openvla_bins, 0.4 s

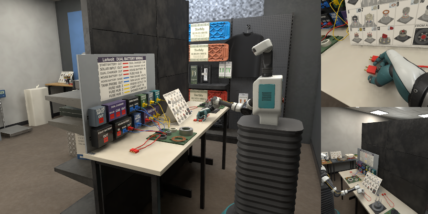R 372 119 2171, -29 84 -46, -90 -7 44, 24, tips 15 20 124, 15 74 125, 6 43 74, -10 40 66, -21 39 59. Base. Camera 1453, -2 -98 -21

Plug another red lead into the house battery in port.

128 128 129 128 128 129 64 128 128 128 128 128 128 128 128 128 128 128 128 128 128 128 128 128 128
